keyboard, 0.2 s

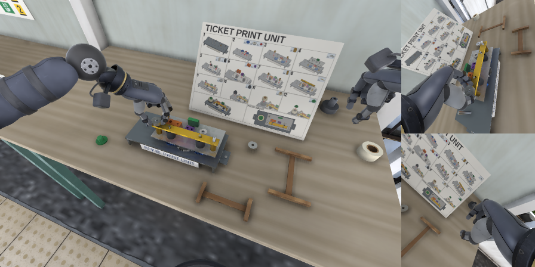R 358 322 331, 0 100 0, 18 0 98, 19, tips 15 23 125, 15 71 126, 6 43 74, -10 41 66, -21 39 60. L -133 411 389, 0 100 0, -95 0 -31, 21, tips 16 -29 124, 25 -65 125, 6 -66 125, -10 -40 59, -21 -41 53. Base. Head 0 50. Camera 1374, -1 77 64, 100 1 0

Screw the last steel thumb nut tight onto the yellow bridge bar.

R> x1 L> a1 f1 e7 x15 thumb 0 3 2 index 0 -1 0 middle 0 -1 1 ring 0 -1 -2 little -1 0 -1
